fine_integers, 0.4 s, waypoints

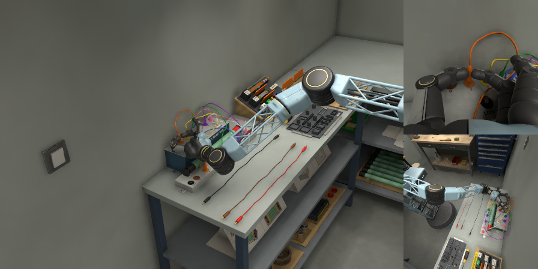R 1079 58 126, 92 -38 -5, -37 -92 14, 3, tips 0 -16 160, 30 94 176, 0 11 160, -30 102 174. Base. Camera 141 1331 1099, 46 -71 -52, -86 -51 -7
107938,5819,12583,20336,-2576,18797,322,0,-1594,15995,3034,9409,17589,0,1058,16028,-3034,10178,17409,0,0,0

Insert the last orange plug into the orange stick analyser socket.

107938,5819,11183,20364,-2601,18847,73,0,306,14556,3034,9411,17586,0,-1760,13884,-3034,10912,16947,-8,-1,0
